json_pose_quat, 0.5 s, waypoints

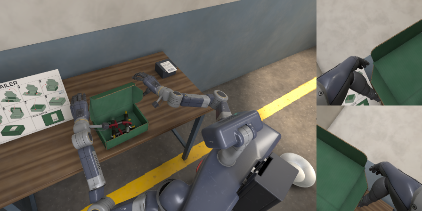R 632 -132 217, 74 11 -67, 67 -1 74, 96, tips 16 -9 124, 21 102 125, 4 102 125, -13 103 122, -27 100 105. L 700 167 218, 61 -42 -67, -61 29 -74, 96, tips 15 8 124, 21 -103 125, 4 -102 125, -13 -102 122, -28 -101 104. Base. Camera -3 489 1085, 40 -52 -75, -72 -69 9
{"right": {"position": [0.632, -0.132, 0.217], "rotation": [0.248, 0.634, 0.657, 0.323], "gripper": 0.096, "thumb": [0.016, -0.009, 0.124], "index": [0.021, 0.102, 0.125], "middle": [0.004, 0.102, 0.125], "ring": [-0.013, 0.103, 0.122], "little": [-0.027, 0.100, 0.105]}, "left": {"position": [0.700, 0.167, 0.218], "rotation": [0.169, -0.469, 0.784, -0.370], "gripper": 0.096, "thumb": [0.015, 0.008, 0.124], "index": [0.021, -0.103, 0.125], "middle": [0.004, -0.102, 0.125], "ring": [-0.013, -0.102, 0.122], "little": [-0.028, -0.101, 0.104]}, "base": [0.000, 0.000, 0.000]}

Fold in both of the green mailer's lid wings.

{"right": {"position": [0.654, -0.121, 0.219], "rotation": [0.117, 0.646, 0.714, 0.246], "gripper": 0.095, "thumb": [0.020, -0.007, 0.124], "ring": [-0.013, 0.102, 0.122], "little": [-0.028, 0.101, 0.105]}, "left": {"position": [0.716, 0.148, 0.219], "rotation": [0.058, -0.470, 0.841, -0.264], "gripper": 0.095, "thumb": [0.018, 0.008, 0.125], "index": [0.021, -0.103, 0.126]}}
